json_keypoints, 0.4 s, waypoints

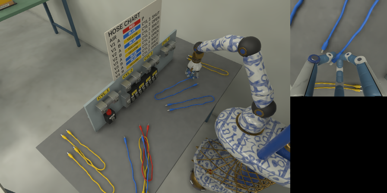R 522 -118 53, 0 0 -100, 92 -40 0, 7, tips 0 -16 146, 7 7 145, -5 7 143. Base. Camera 189 832 1042, 38 -48 -79, -78 -62 0
{"arm": {"points": [521.2, -118.3, 172.7, 509.3, -112.3, 52.7, 534.0, -123.2, 52.7], "thumb": [0.0, -15.6, 146.3], "index": [7.4, 7.1, 144.7], "middle": [-5.0, 7.0, 142.7]}, "base": [0.0, 0.0, 0.000]}

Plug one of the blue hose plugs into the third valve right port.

{"arm": {"points": [533.3, -86.9, 187.0, 526.1, -84.9, 66.8, 545.9, -87.5, 67.3], "thumb": [0.0, 2.3, 137.1], "index": [-8.8, -5.0, 133.2], "middle": [6.4, -3.9, 134.1]}, "base": [0.0, -0.2, 0.000]}
